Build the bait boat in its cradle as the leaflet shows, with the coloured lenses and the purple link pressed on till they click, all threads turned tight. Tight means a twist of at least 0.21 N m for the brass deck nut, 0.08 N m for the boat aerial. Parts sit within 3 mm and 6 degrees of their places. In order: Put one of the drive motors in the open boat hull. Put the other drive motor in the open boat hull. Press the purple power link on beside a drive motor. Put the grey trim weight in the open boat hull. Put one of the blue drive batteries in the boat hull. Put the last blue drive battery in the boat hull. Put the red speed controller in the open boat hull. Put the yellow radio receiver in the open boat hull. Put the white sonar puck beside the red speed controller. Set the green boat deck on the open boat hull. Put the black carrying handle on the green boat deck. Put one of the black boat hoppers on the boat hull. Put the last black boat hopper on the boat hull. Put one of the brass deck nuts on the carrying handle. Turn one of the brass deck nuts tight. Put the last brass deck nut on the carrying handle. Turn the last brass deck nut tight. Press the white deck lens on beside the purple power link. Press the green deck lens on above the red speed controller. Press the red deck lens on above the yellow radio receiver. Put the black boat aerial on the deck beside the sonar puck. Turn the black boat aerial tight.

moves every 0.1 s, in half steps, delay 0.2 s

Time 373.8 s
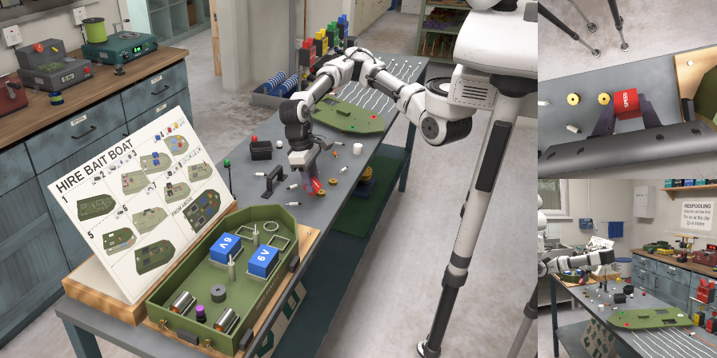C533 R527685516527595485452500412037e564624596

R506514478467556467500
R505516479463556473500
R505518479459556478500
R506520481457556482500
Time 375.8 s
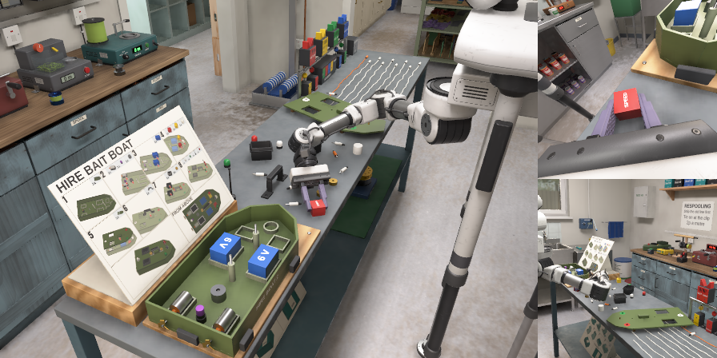C533 R529697507516549415402500482037e594662607

hold
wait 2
R500500500500500500517
hold
hold
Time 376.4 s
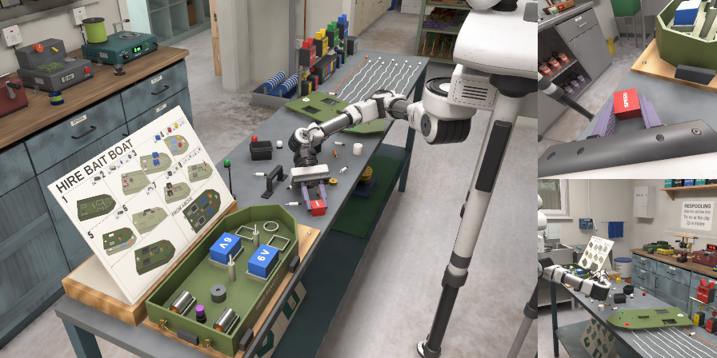C533 R529697507516550415402500482037e594662607

hold
R500498500506500501500
R500490500521500505500
R500482503537500507500
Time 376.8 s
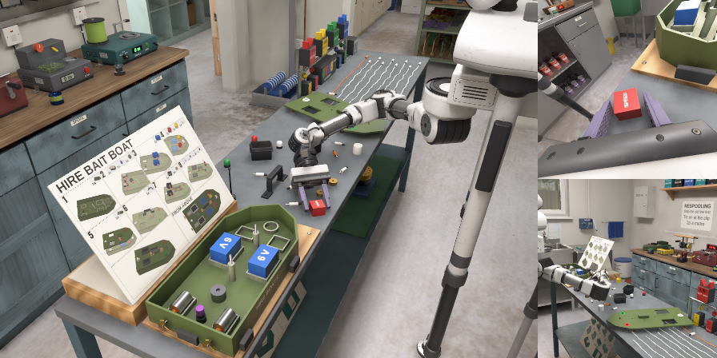C533 R529697507516550415402500482054e594662607

R498476504554502510500
R498472504567502514500
R498470504572500514500
R498472504572500514500e423334435
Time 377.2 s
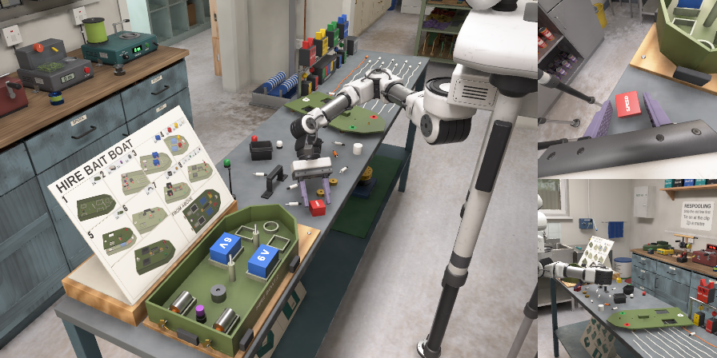C533 R529693507512575435402500482054e587644608

R500480503569500514500e424390432
R500488503558500512500e427452439
R497494502543500508500e438490456
R498498504529500506500e456502470
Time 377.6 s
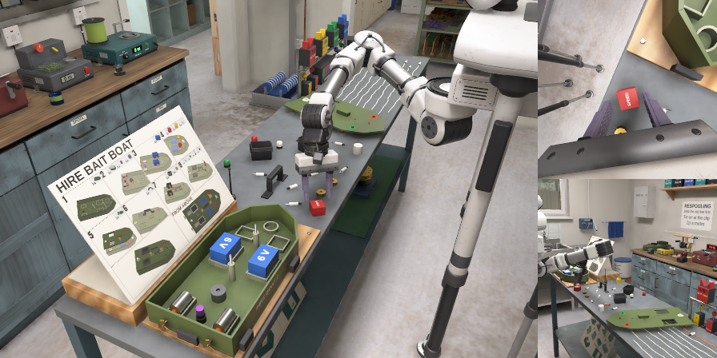C533 R529688508503598482402500482054e571611597

R498500501515500504500
R500500500
hold
hold
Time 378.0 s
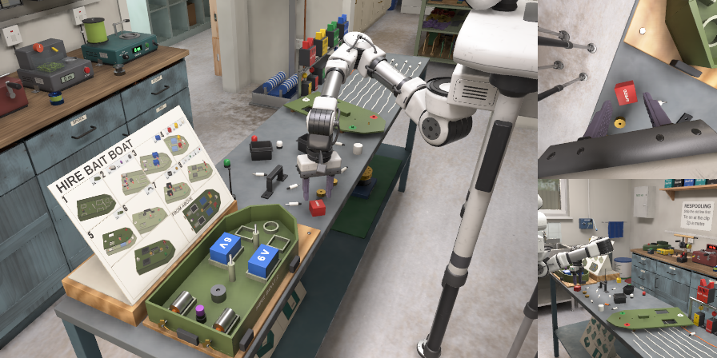C533 R529687508499600500402499482054e561609590

R503522500499500498500
R503542500
R503544500
R502536499
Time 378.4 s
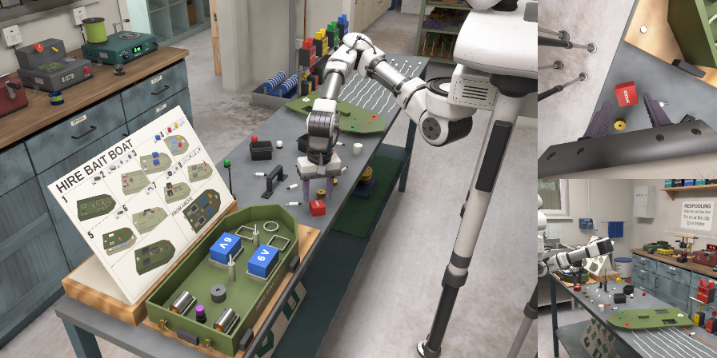C533 R529690508500600500402500482054e561610590

R500520500
hold
hold
R500500500500500500460
